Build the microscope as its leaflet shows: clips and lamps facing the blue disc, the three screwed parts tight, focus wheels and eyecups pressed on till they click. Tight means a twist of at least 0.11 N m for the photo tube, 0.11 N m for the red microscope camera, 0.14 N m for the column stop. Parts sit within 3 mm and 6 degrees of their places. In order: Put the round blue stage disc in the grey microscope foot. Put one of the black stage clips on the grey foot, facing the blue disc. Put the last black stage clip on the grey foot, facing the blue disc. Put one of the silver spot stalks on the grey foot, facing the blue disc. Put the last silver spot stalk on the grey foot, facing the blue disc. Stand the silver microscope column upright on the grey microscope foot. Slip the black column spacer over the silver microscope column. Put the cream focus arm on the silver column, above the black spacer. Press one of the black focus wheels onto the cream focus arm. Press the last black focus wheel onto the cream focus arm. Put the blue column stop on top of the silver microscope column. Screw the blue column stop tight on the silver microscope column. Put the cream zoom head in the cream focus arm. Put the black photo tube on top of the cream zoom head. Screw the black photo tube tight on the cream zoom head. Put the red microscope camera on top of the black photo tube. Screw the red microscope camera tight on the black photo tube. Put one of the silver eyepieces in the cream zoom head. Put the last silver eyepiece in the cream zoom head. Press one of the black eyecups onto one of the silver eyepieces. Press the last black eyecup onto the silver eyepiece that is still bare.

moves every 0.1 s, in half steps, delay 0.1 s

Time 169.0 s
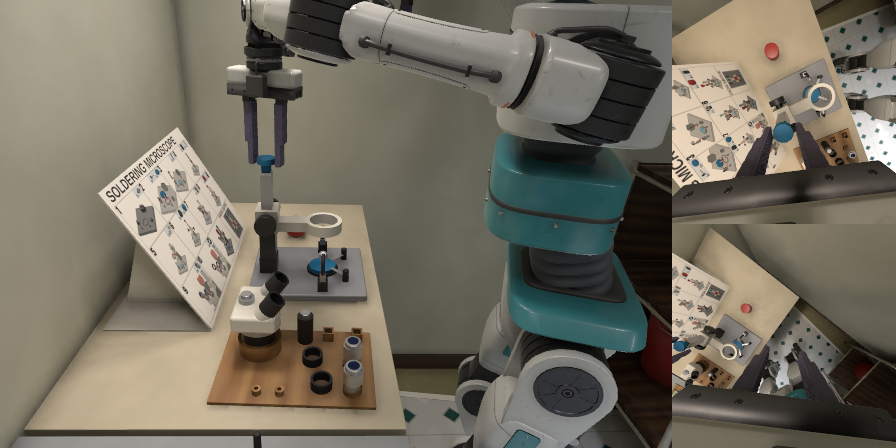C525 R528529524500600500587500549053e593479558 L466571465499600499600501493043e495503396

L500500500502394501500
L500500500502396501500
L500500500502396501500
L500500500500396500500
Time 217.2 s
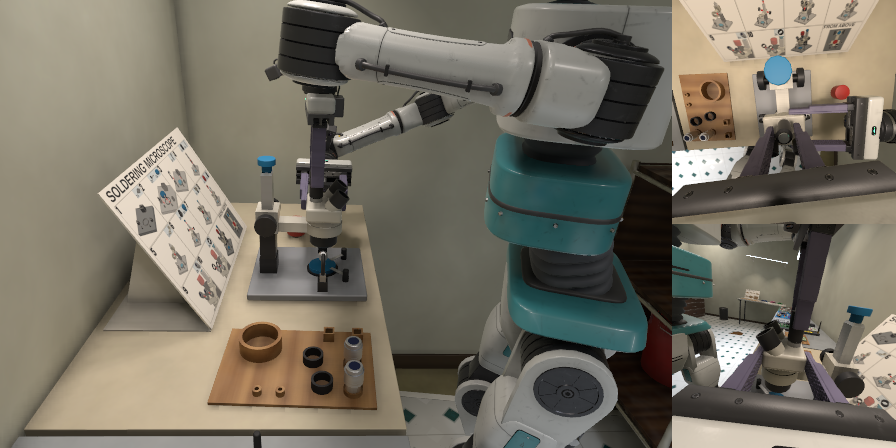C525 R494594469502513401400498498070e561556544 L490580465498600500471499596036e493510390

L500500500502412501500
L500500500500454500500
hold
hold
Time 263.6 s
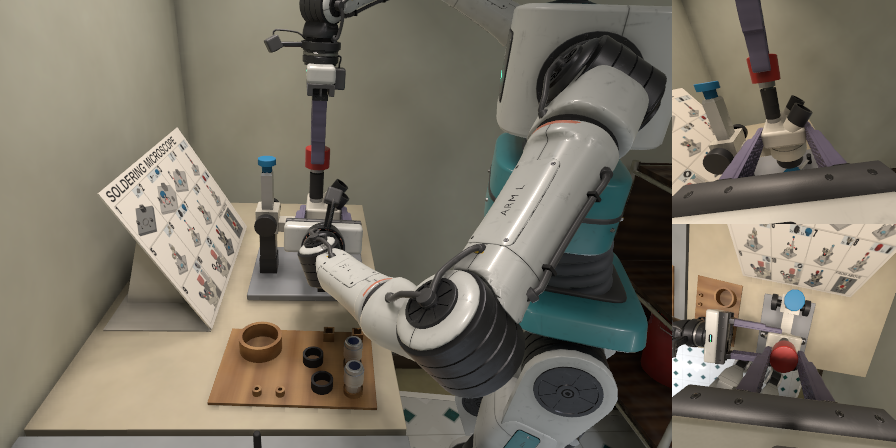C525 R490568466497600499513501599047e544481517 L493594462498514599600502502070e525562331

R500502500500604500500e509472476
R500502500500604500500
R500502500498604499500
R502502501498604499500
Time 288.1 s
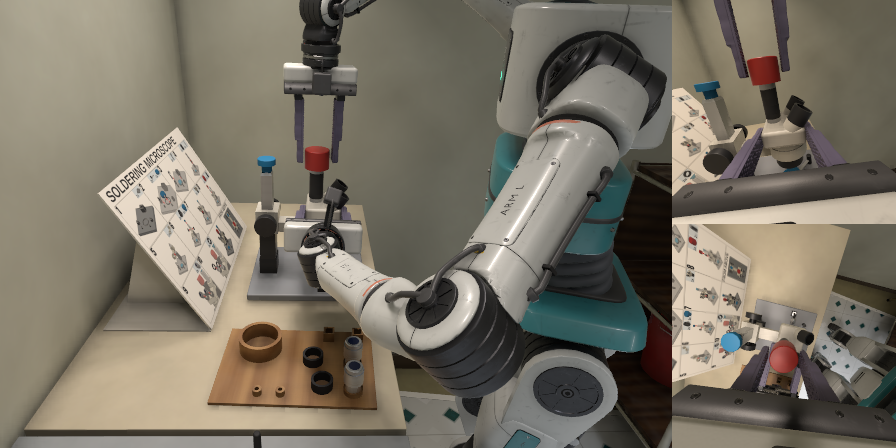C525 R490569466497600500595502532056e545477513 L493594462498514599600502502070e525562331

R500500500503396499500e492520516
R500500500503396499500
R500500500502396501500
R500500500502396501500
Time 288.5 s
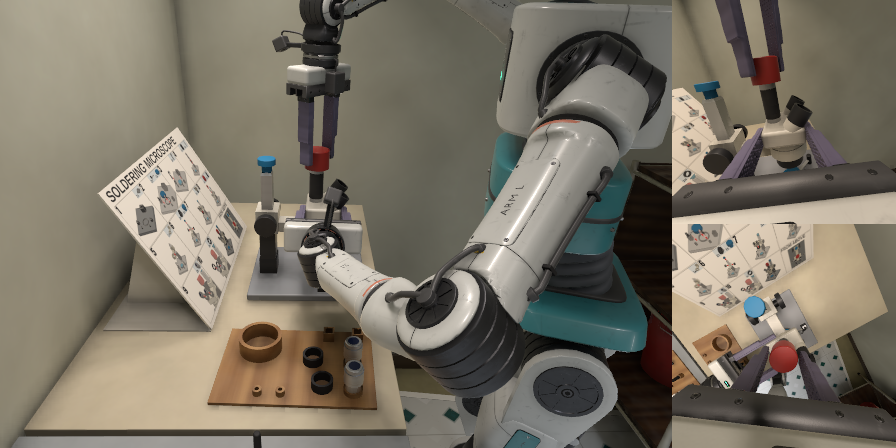C525 R490569466497600500543501590056e543482517 L493594462498514599600502502070e525562331

R500500500503396499500
R500500500503396499500
R500500500502396501500
R500502500502396501500e496516509
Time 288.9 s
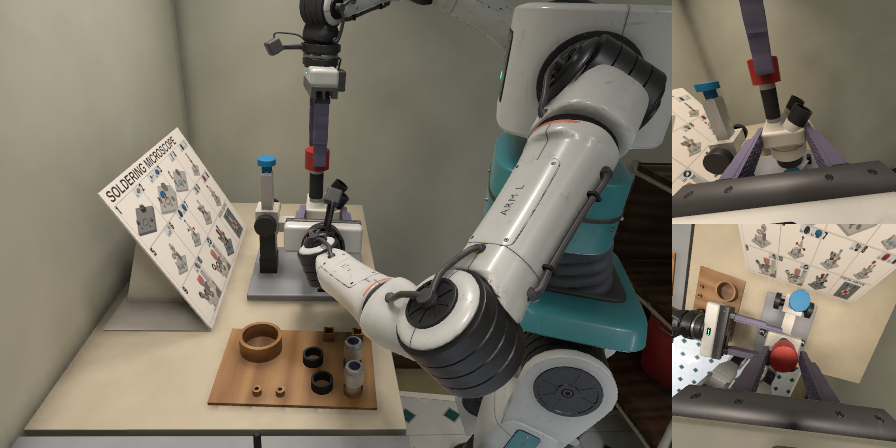C525 R490569466497600500465499594056e541488520 L493594462498514599600502502070e525562331

R500502500503396499500
R500500500503396499500
R500500500502396501500
R500500500502396501500
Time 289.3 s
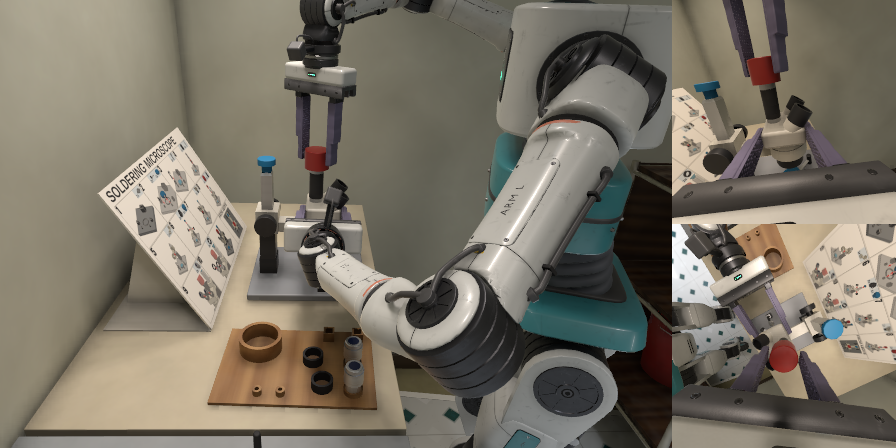C525 R490569466497600500408498539056e540492522 L493594462498514599600502502070e525562331

R500500500503396499500
R500500500503396499500e496512503
R501500498503396499500
R501500498503396499500
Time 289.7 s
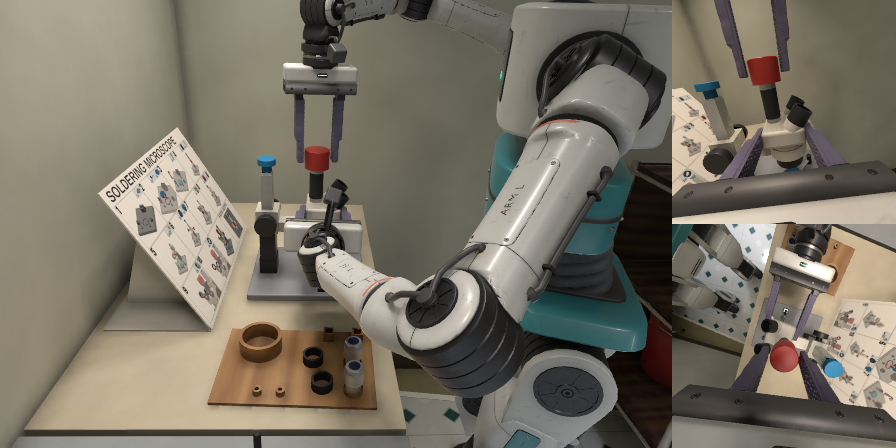C525 R490569466498600500408498461056e539495523 L493594462498514599600502502070e525562331

R500500500503396499500
R499500502502396501500
R500500500502396501500
R500500500503396499500e498506499
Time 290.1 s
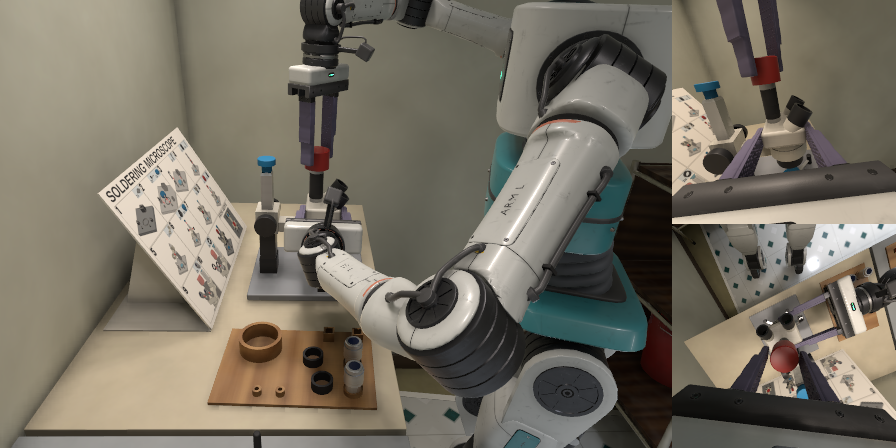C525 R490569466498600500464499407056e539499524 L493594462498514599600502502070e525562331

R500500500503396499500
R500500500502406501500
R500500500502444501500
hold
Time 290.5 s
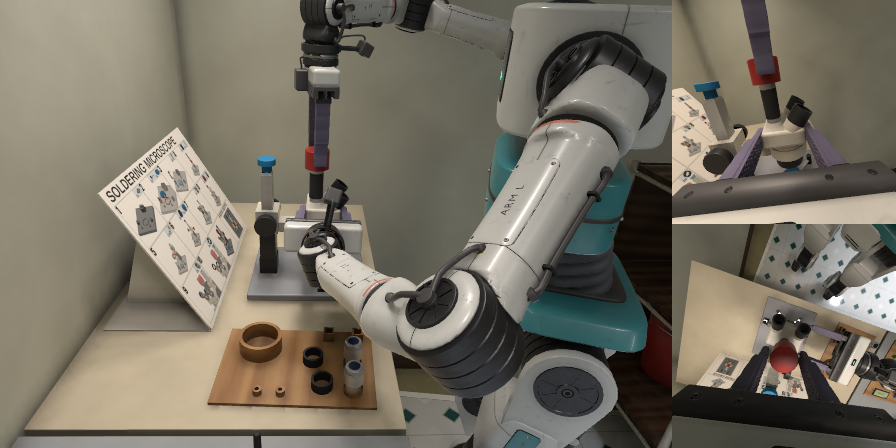C525 R490569466498600500527501404056e538501525 L493594462498514599600502502070e525562331

hold
R500500500500500500496
hold
hold
hold
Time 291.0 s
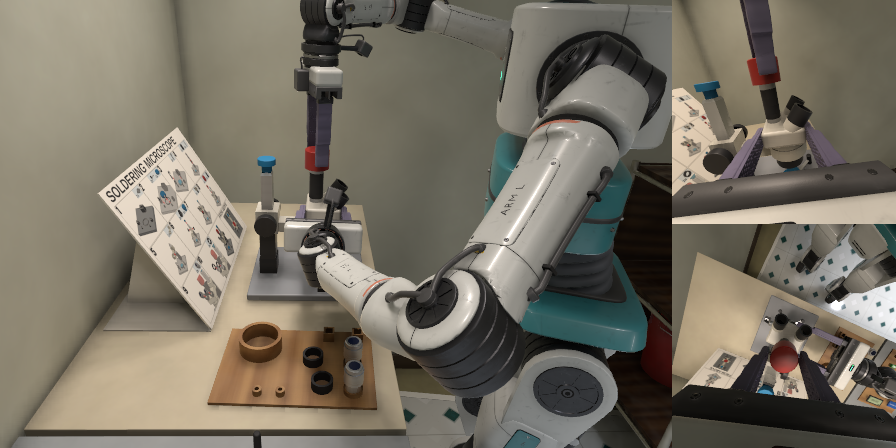C525 R490569466498600500529501404052e538501524 L493594462498514599600502502070e525562331

R500500500500502500496
hold
R500500500500500500496
hold
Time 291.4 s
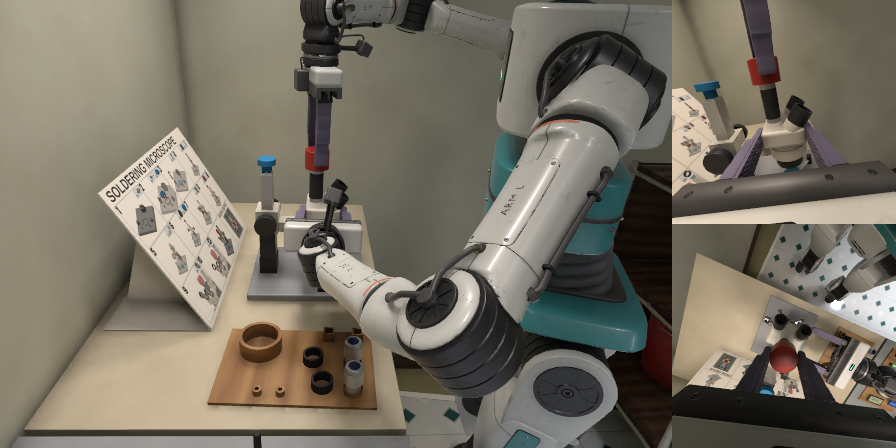C525 R490569466498600500528501404047e538501524 L493594462498514599600502502070e525562331

R500500500500510500496
R500500500500548500500
R500500500498586499505
R499500502497602501500
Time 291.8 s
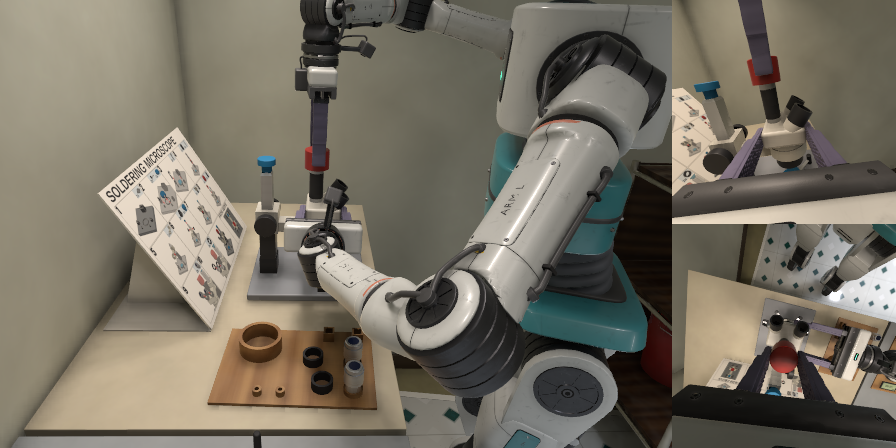C525 R490569466498600500493500400047e538500524 L493594462498514599600502502070e525562331

R499500502497604501500e504482497
R500500500498604499500
R500500500497604501500
R500500500497604501500
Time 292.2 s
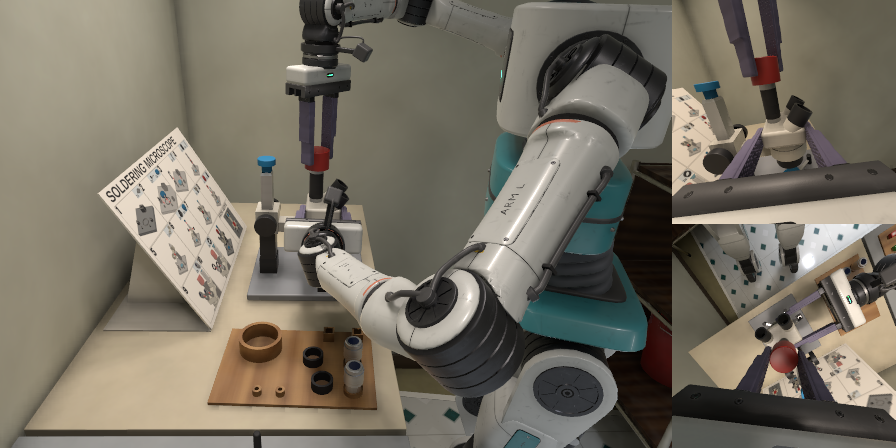C525 R490569466498600500423498436047e539497524 L493594463498514599600502502070e525562331

R499500502497606501500
R500500500497606501500e506480496
R500500500497604501500
R500500500497604501500
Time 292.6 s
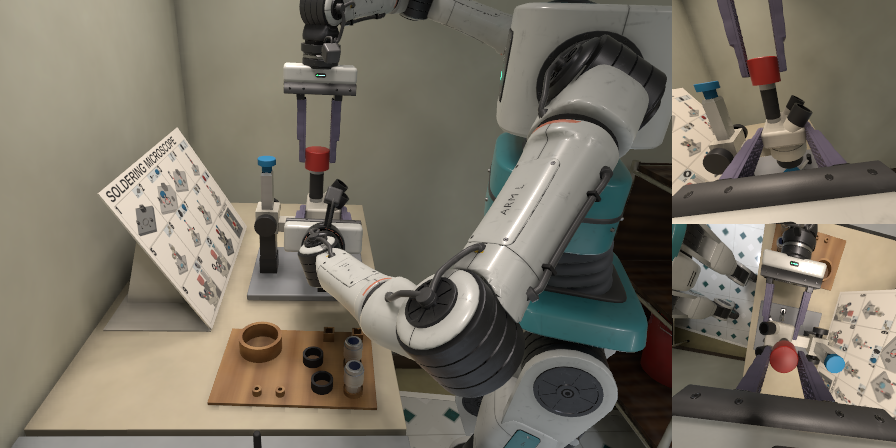C525 R490569466498600500401498511047e540493522 L493594463498514599600502502070e525562331

R500500500497604501500
R500500500497604501500
R500500500499604502500e507474490
R499500502499604502500
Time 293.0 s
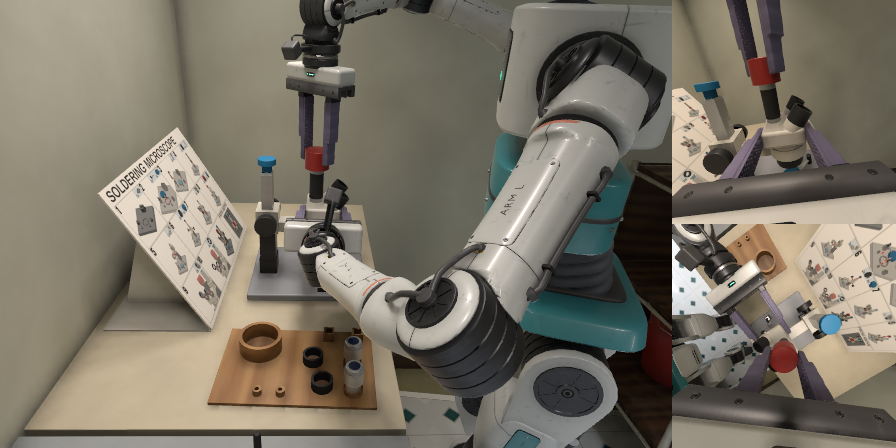C525 R490569466498600500439499579047e541489521 L493594463498514599600502502070e525562331

R499500502497604501500
R502500501500604500500
R502500501500604500500e508474484
R502500501498604499500
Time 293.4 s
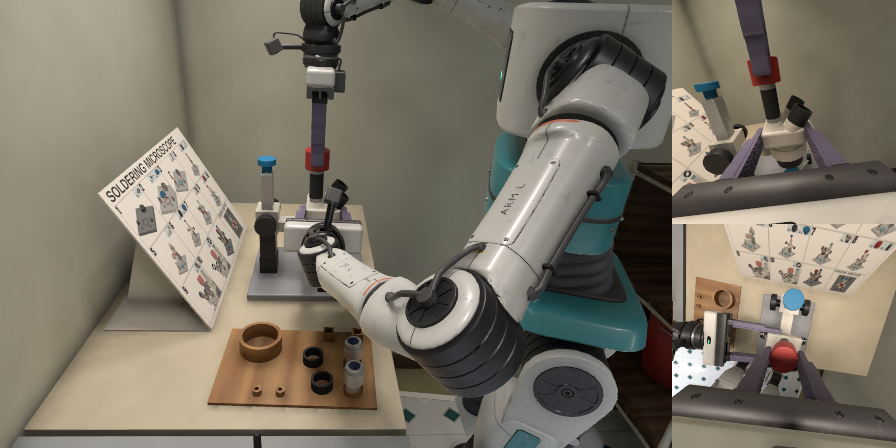C525 R490569466497600500515501599047e542484519 L493594462498514599600502502070e525562331

R500500500498604499500
R500500500500604500500
R500500500500606500500
R502500501497606501500e511470476
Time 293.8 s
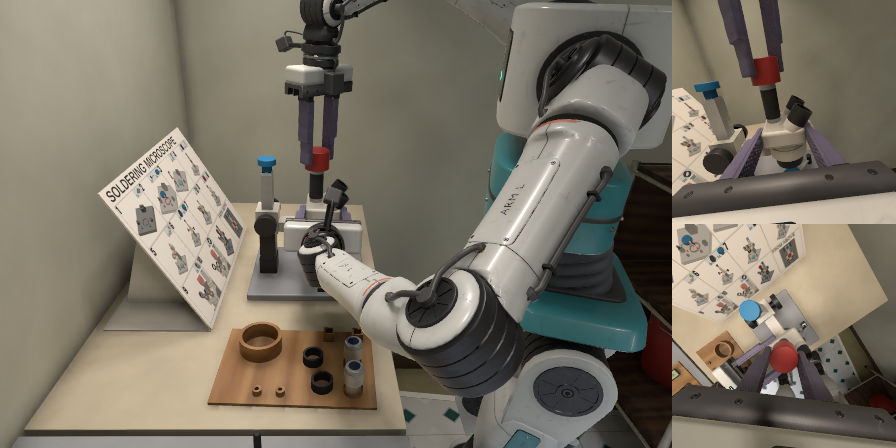C525 R490569466497600501581502559048e544480515 L493594462499514599600502501070e525562331

R500500500497608501500
R500500500497606501500
R500500500497596501505
R499500502498558499500
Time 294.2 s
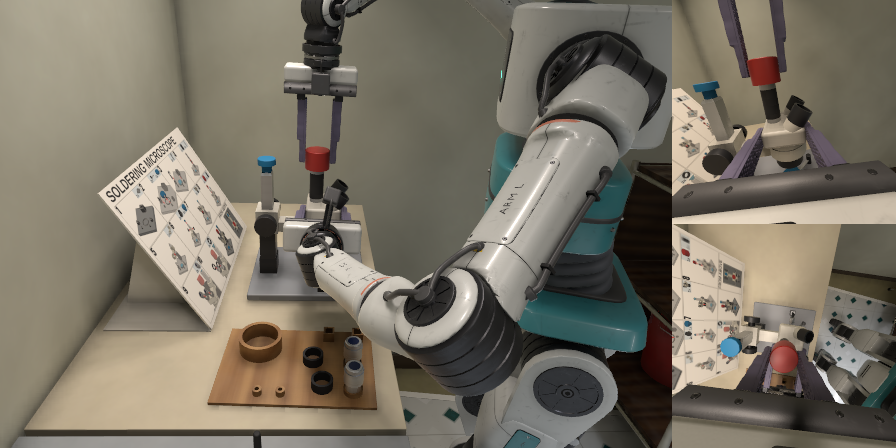C525 R490569466497600501599503486048e546474510 L493594462499514599600502501070e525562331

R498500499498522499500
hold
hold
hold
hold
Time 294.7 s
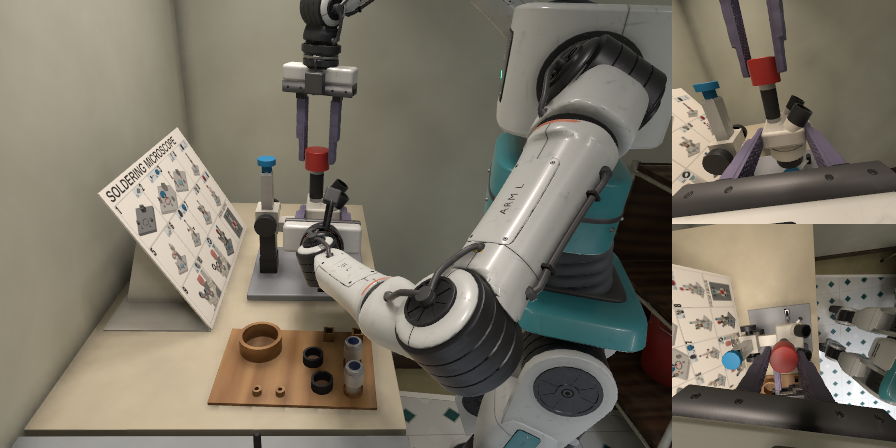C525 R490569466498600500597502477047e546474509 L493594462499514599600502501070e525562331

R500500500500502500514 L498500499500498500514
R500500500500502500511 L498500499500498500510
hold
hold
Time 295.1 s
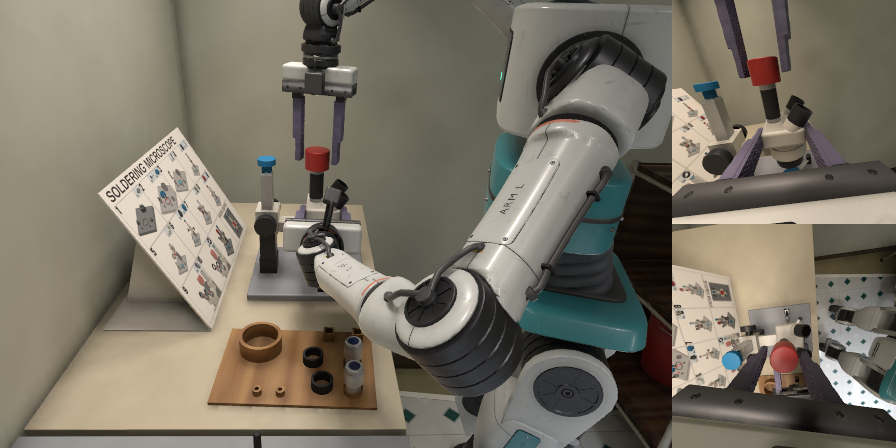C525 R490569466498600500597502476061e546474509 L493594462498514599600502501080e525562331

hold
hold
hold
hold
R500474500 L502496472
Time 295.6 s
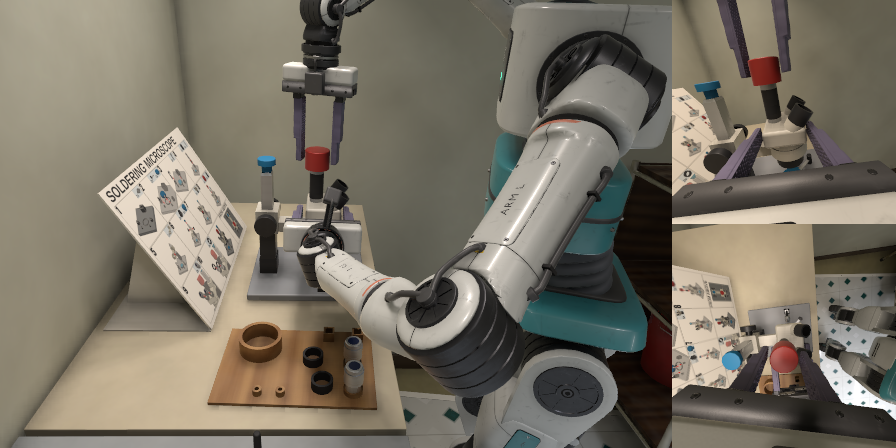C525 R490569466498600500597502476058e546473509 L493594462498514599600502502080e525562331

R503450504500498500500 L502492439
R516440518500492500500 L506494412492502503500
R528446540500480500500 L510502394482506505468
R540462565500458500500 L516514390462514511500
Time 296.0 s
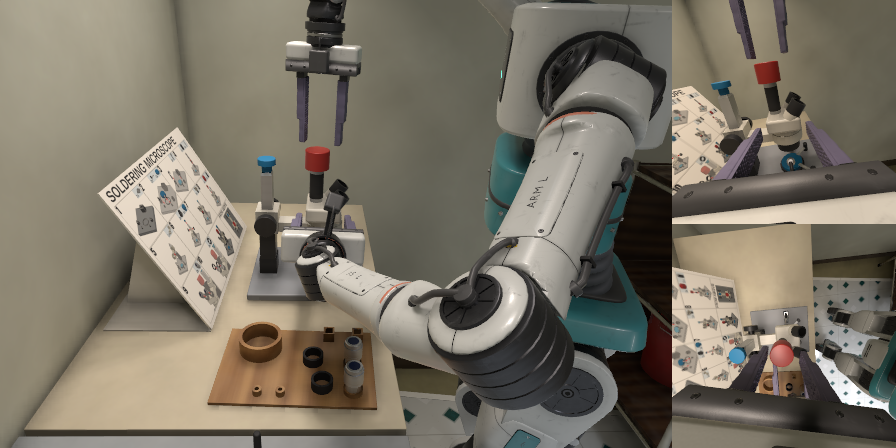C525 R493557470497600500599503484058e552468514 L494593444499521598600504500080e531551318

R550482581501436498500 L522526391441522517500
R556498588504424497500 L522530387432526519500
R554504587503422499500 L522532382430528518500
R553508584501422498500 L521534380429532515500
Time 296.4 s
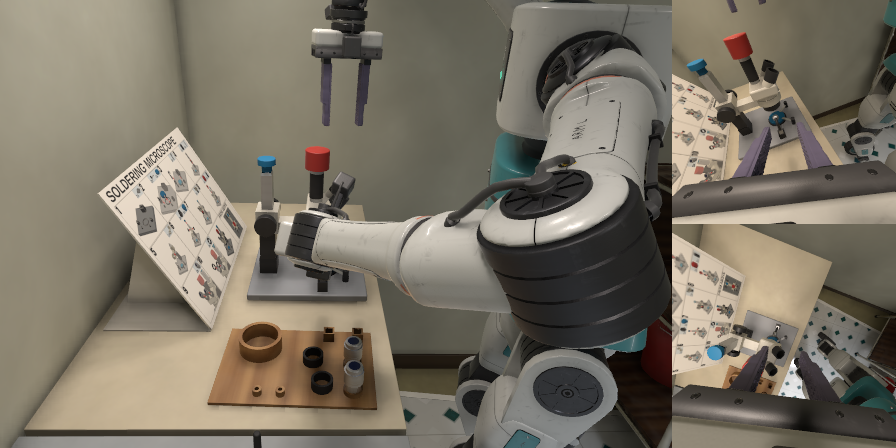C525 R505555489498600500593502537058e564470535 L500599419510564576597512477048e533529310

R553510584502420496500e557528577 L519534383431532512500
R553512584502420496500e562530571 L518534396438530509500
R552510582501424498500 L517538411451526506500
R550506577503432499500 L515544441468518503500
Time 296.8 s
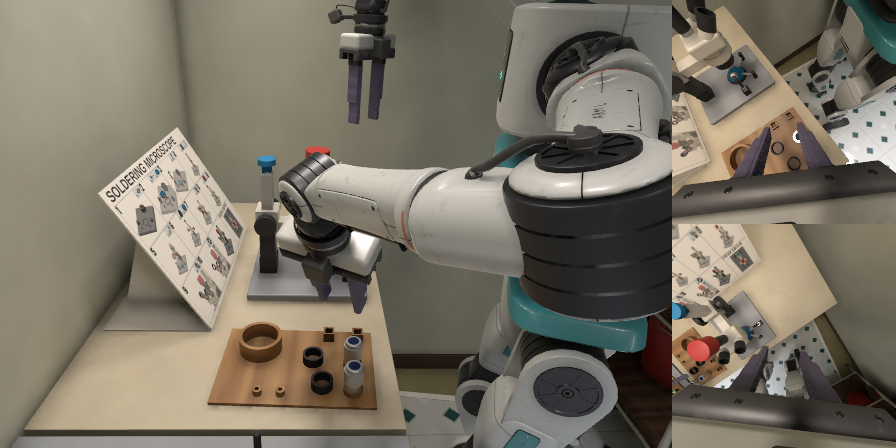C525 R517558508499600499555501583058e578478552 L504607396517591538588503453048e533527310

R545504569503442499500 L513546468482510500500
R536500559501460498500 L510540489491504500500
R531500548501478498500 L505530503
R523500535501490498500 L502516505
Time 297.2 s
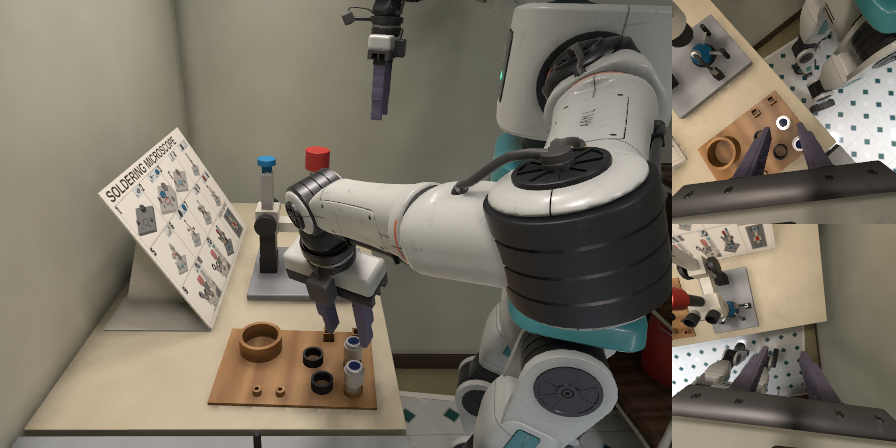C525 R526558521499600499526501597058e590485561 L506615392518594529586500449048e531530311

R515500525501496498500
R507498512
hold
hold
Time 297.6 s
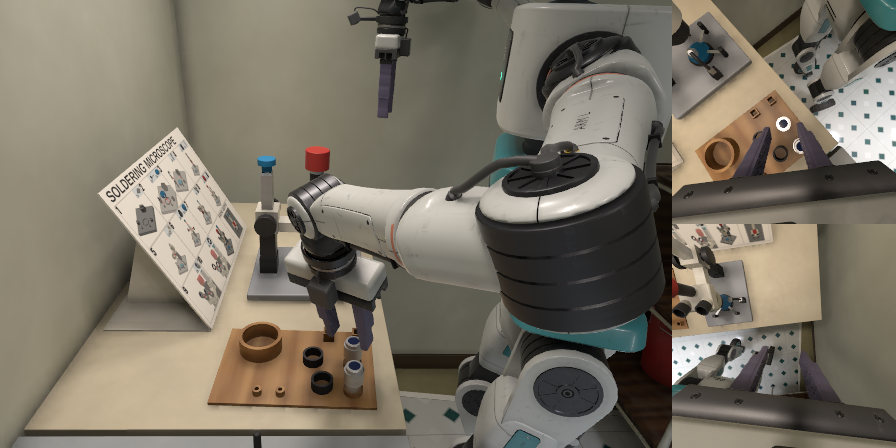C525 R528558524500600499524501597058e593487562 L506616393518594529586500449048e531530312

hold
hold
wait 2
L505516504
L507532510
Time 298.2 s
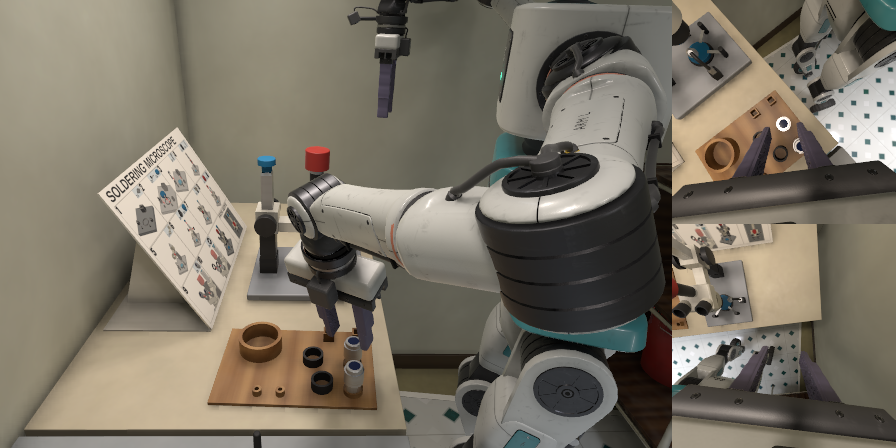C525 R528558524500600500524501597058e593487562 L506617393518594529586500449048e531531312

L506536511
L504532511
L505526509
L505520504
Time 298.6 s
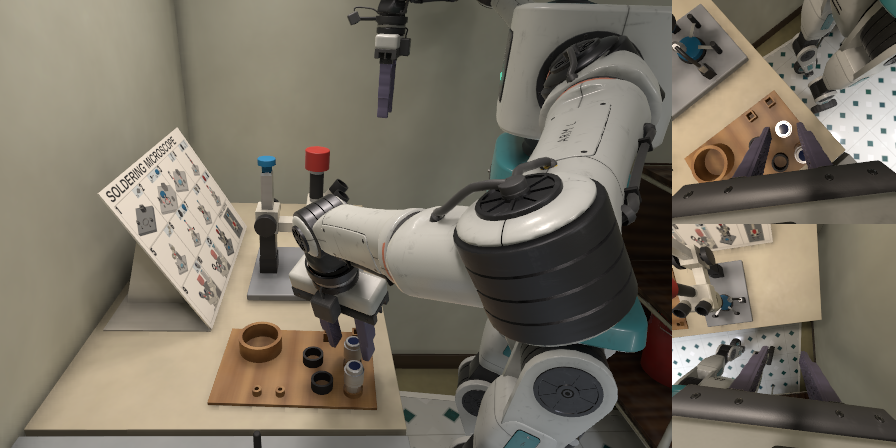C525 R528558524500600500524501597058e593487562 L508624395518594529586500449048e529535314

L501510503
hold
hold
L500500500502500501460
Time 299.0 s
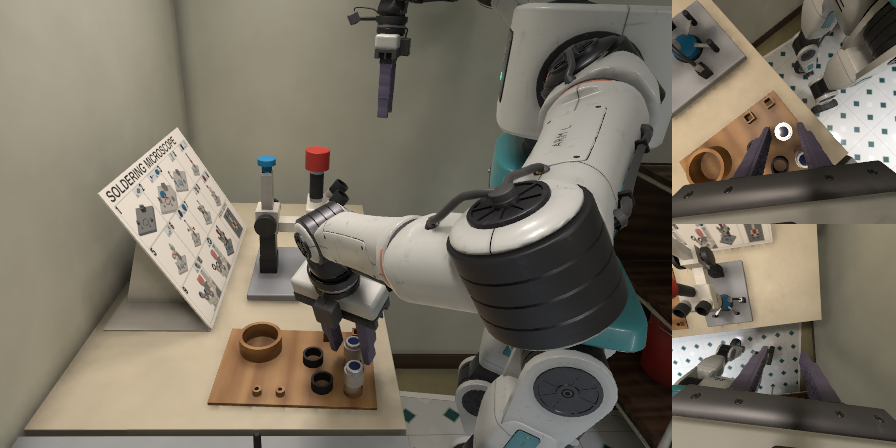C525 R528558524500600500524501597058e593487562 L508626396518594529586500449048e529535314

L500500500502500501460
L501500498500500500460
hold
L500500500500500500460
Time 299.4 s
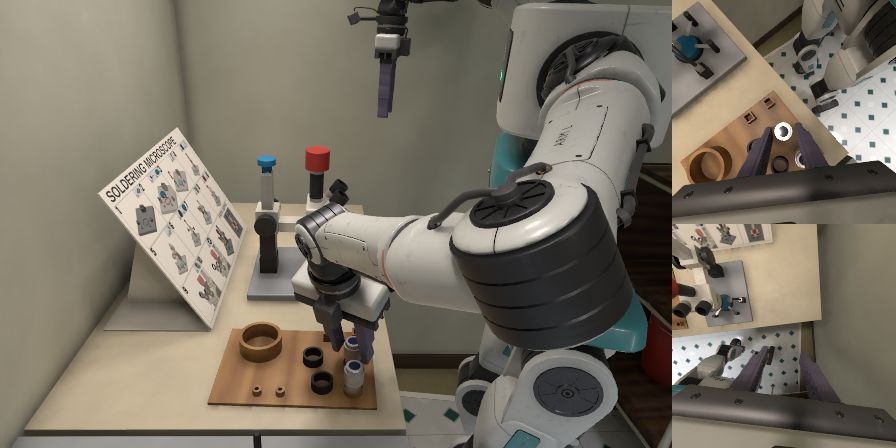C525 R528558524500600500524501597058e593487562 L508626396517594530586500449029e529535314

hold
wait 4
L499468502
L500434504499500502500
L500406518499504506500
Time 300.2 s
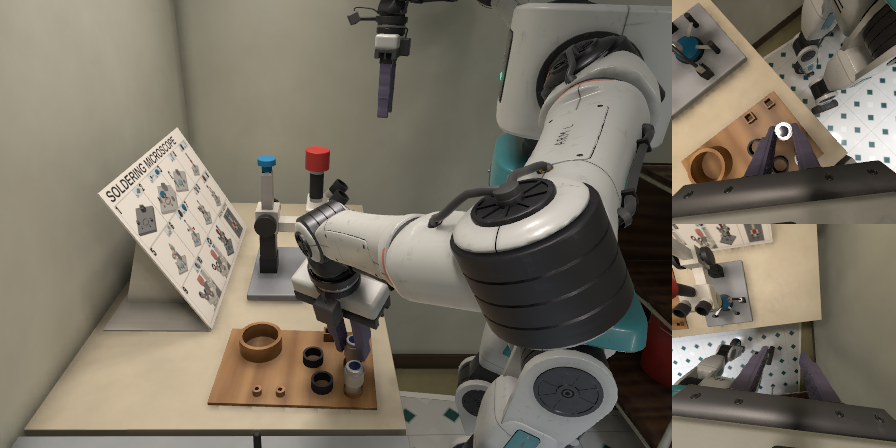C525 R528558524500600500524500597058e593487562 L508621396517594530586501449029e530532313

L501388536499510511500
L501388554498514519500
L505398571497518525500e445502538
L507412589496522527500
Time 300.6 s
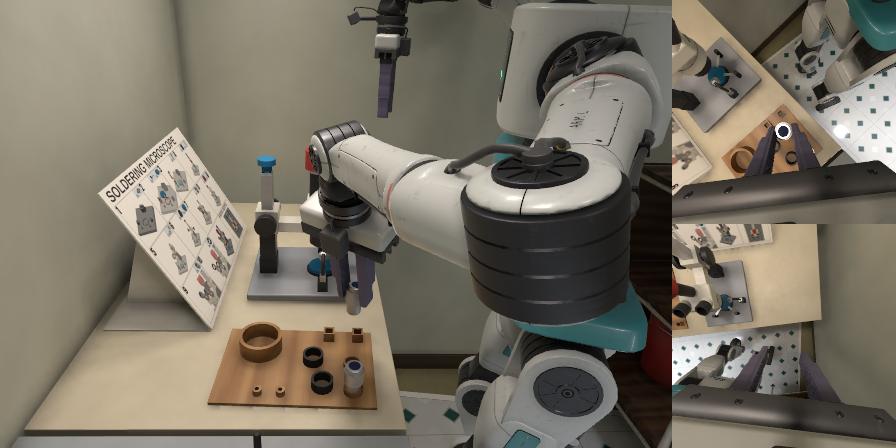C525 R528558524500600500524500597058e593487562 L508597405508596528581510442029e524530316

L507426603496522527500
L507440612494522528500
L509450617494522528500
L512458620492520527500
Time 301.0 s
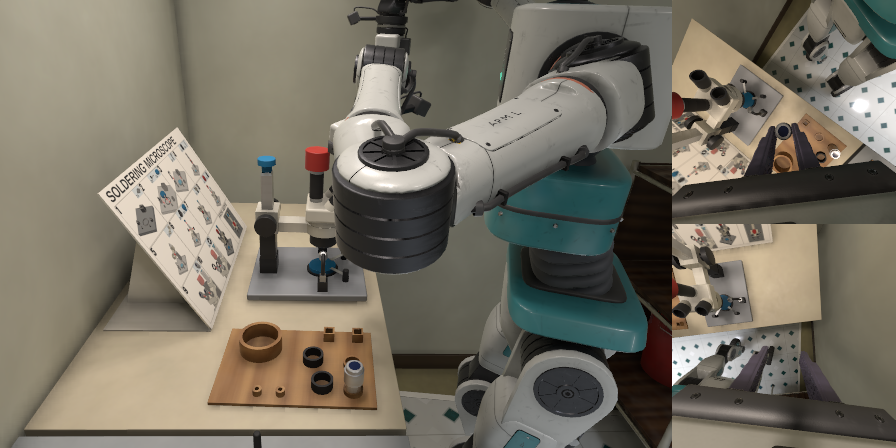C525 R528558524500600500524500597058e593487562 L510582428491597523566523429029e500534345

L514462621492520527500e440464680
L512466620492522527500e465434665
L510470615492520523500e486418644
L507474603494514517500e503426616
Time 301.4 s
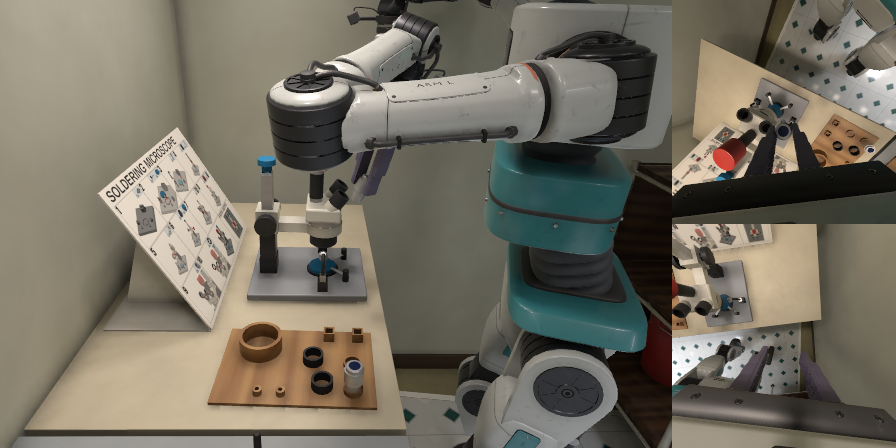C525 R528558524500600500524500597058e593486562 L512574454475595518549529418029e491521383

L503480588497510512500
L491498566497506505500
L478518543499504502500
L475526521
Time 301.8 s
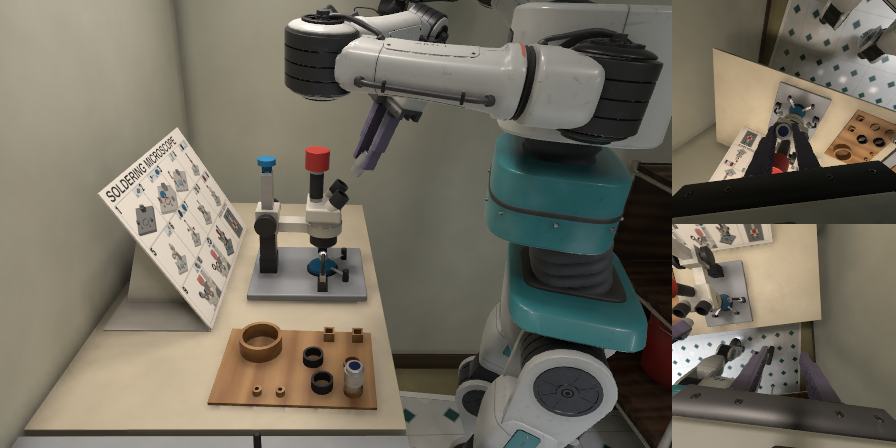C525 R528558524500600500524500597058e593487562 L511571472468594515542529414029e494515398

L482524505
L491516500
hold
hold
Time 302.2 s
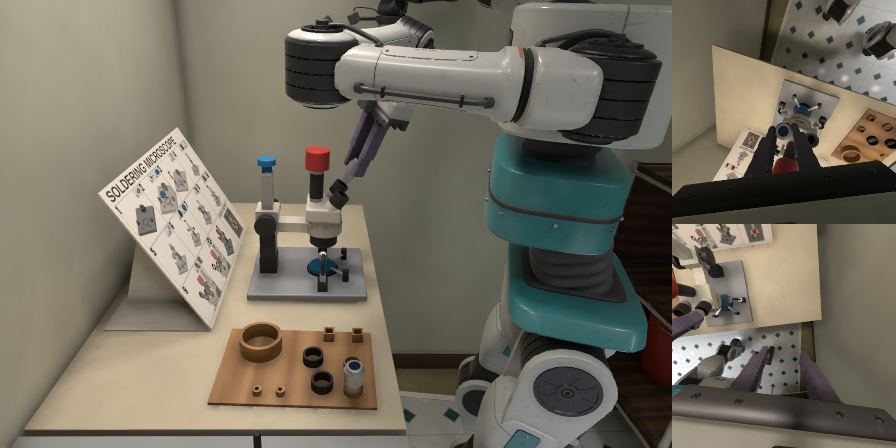C525 R528558524500600500524500597058e593487562 L508576473468593516541529414029e493517397

hold
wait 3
L498500499
L498504499
L496508498
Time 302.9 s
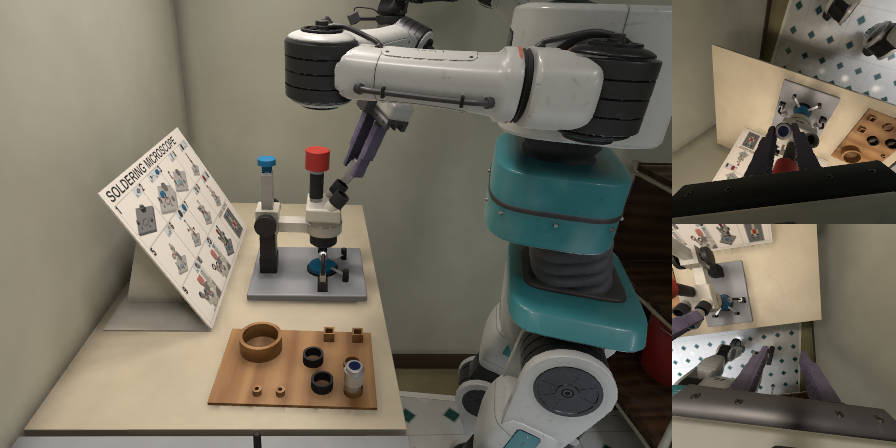C525 R528558524500600500524501597058e593487562 L508576473468593516541529414029e493518396

L494508499
L494508499
L496510500
L496510500
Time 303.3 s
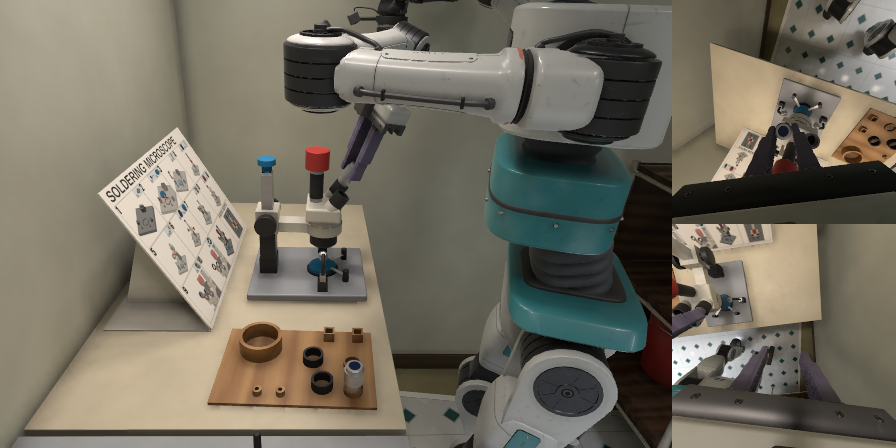C525 R528558524500600500524501597058e593487562 L507578473468593516541529414029e493519396

L493508501
L493508501
L494508499502500501500
L494508499
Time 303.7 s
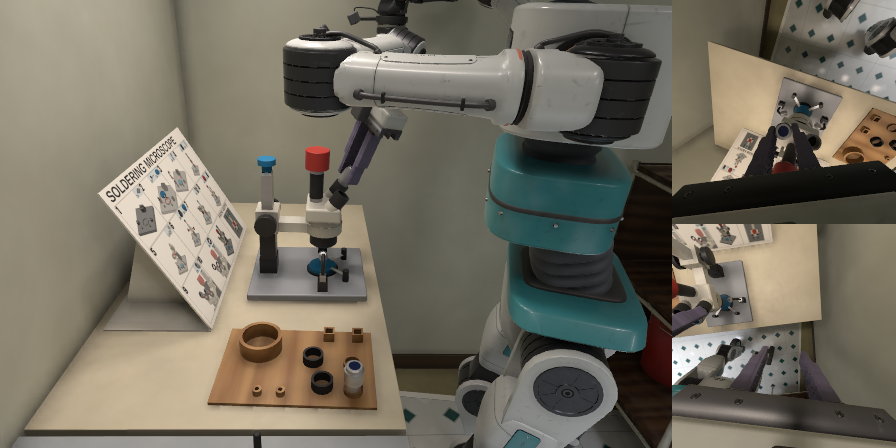C525 R528558524500600500524501597058e593487562 L505580473468593517541530414029e493520395

L494508499
L494510499
L494506499
hold
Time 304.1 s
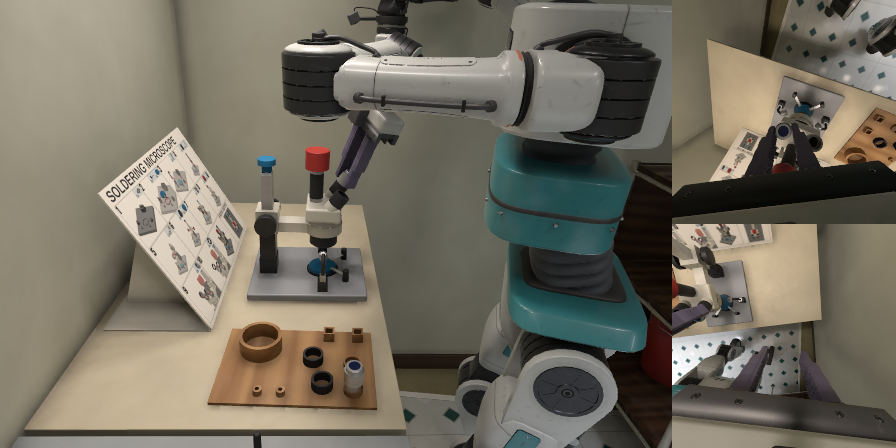C525 R528558524500600500524501597058e593487562 L504582473468593517541530414029e493521394

hold
L498502499500500500515
L498502499500500500512
hold
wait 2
